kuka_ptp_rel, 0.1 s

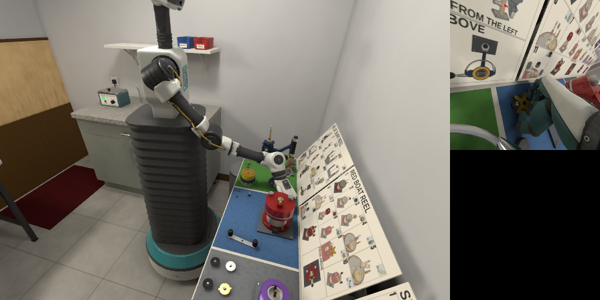R joints 33 -3 40 -41 -60 74, 572 -280 -5, -4 -3 -100, 56 -83 0, 18, tips 17 24 106, 17 70 107, 6 43 75, -10 40 66, -22 39 60. Torso joints 425. Base. Camera 334 -1015 712, -6 86 -51, 100 8 2

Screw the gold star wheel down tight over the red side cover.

PTP_REL {A1 0.01, A2 0.05, A3 0.11, A4 0.09, A5 -0.07, A6 -0.12}
GRIP(17.3)
SET_thumb({thumb_x 0.8, thumb_y 2.2, thumb_z -0.6})
SET_index({index_x 0.8, index_y -2.1, index_z -0.2})
